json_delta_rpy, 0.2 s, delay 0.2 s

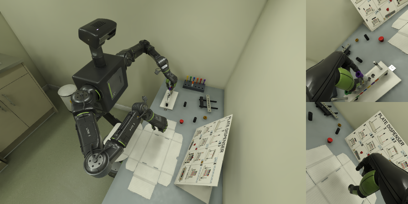R 414 -104 172, 0 0 -100, 94 33 0, 28, tips 15 17 124, 15 76 125, 6 43 74, -10 40 66, -21 39 59. L 384 295 155, -1 -2 -100, -98 19 0, 3, tips 15 -32 124, 16 -56 125, 6 -45 63, -10 -43 56, -22 -42 51. Base. Camera 525 -574 897, -22 66 -72, 95 32 1

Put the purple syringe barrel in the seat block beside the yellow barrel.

{"left": {"position": {"x": 0.7, "y": 0.1, "z": -8.5}, "grip": 0.00}}
